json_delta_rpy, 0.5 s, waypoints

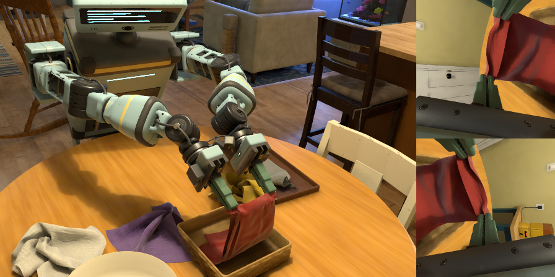R 867 -40 179, 88 11 -47, 47 3 88, 2. L 858 73 178, 88 0 -47, -47 -3 -88, 2. Base. Camera 1450 -469 717, -75 47 -47, 51 86 5

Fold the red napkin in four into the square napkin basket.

{"right": {"position": {"x": -9.8, "y": -0.4, "z": 28.1}, "rotation": {"roll": 0.1, "pitch": 3.4, "yaw": -0.2}, "grip": 0.03}, "left": {"position": {"x": -8.9, "y": -1.0, "z": 27.8}, "rotation": {"roll": -0.2, "pitch": 3.7, "yaw": 0.0}, "grip": 0.03}, "base": {"forward": 0.0, "left": -0.1, "turn_left": 0.0}}
